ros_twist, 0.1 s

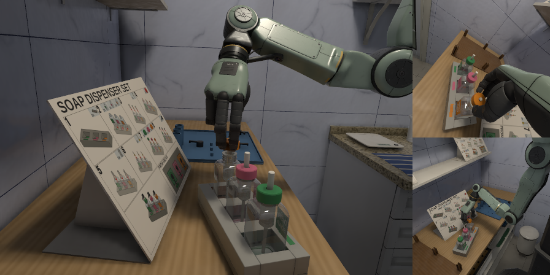R 470 201 168, 2 0 -100, -12 99 -1, 32, tips 20 31 149, 31 82 149, 8 82 150, -14 51 68. Base. Camera 295 766 341, 36 -89 -28, -92 -39 4

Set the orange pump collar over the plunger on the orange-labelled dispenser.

twist: {linear: {x: -0.001, y: -0.003, z: -0.049}, angular: {x: 0.00, y: 0.00, z: 0.00}}
gripper: {position: 0.018}
thumb: {thumb_x: 0.000, thumb_y: 0.000, thumb_z: 0.000}
index: {index_x: 0.000, index_y: 0.000, index_z: 0.000}
middle: {middle_x: 0.000, middle_y: 0.000, middle_z: 0.000}
ring: {ring_x: 0.000, ring_y: 0.000, ring_z: 0.000}
cmd_vel: {linear: {x: 0.000, y: 0.000}, angular: {z: 0.00}}
